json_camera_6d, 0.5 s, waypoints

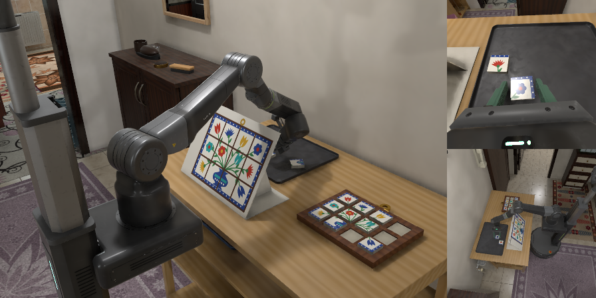R 177 11 1803, -41 41 81, 76 -34 56, 60. Base. Camera 854, -6 -89 -45
{"arm": {"position": [0.177, 0.011, 1.803], "rotation": [-0.499, -0.850, 0.169, 0.761, -0.336, 0.555], "gripper": 0.060}, "base": [0.000, 0.000, 0.000]}

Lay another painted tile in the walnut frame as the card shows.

{"arm": {"position": [0.178, 0.011, 1.803], "rotation": [-0.498, -0.851, 0.168, 0.761, -0.336, 0.555], "gripper": 0.009}, "base": [0.000, 0.000, 0.000]}
